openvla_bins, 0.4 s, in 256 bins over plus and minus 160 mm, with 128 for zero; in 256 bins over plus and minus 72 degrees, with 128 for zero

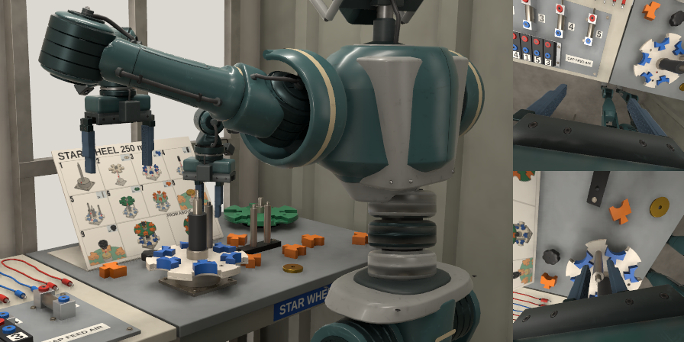R -108 92 1596, -1 98 18, 97 6 -24, 31. L -246 -15 1256, -1 98 18, 71 -12 70, 110. Base. Camera 527, 1 -98 -18

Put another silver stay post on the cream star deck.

130 108 127 128 125 127 71 128 128 128 128 128 128 255 128 128 128
